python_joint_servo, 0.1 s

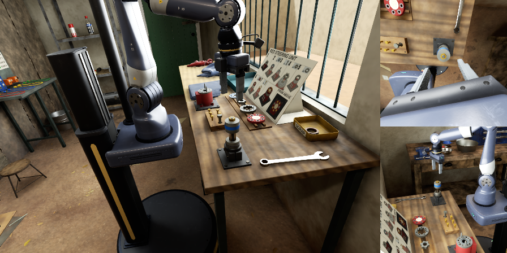R joints 30 9 96 0 75 130, 357 -171 259, 0 0 -100, 35 -94 0, 70. Torso joints 501. Base. Camera 194 -766 491, 3 87 -48, 99 -10 -12
arm.servo_j([0.523, 0.158, 1.682, -0.002, 1.305, 2.265])
arm.gripper.move(0.070)
torso.move(0.501)
base.move(0.000, 0.000, 0.000)

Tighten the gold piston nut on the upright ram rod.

finish()
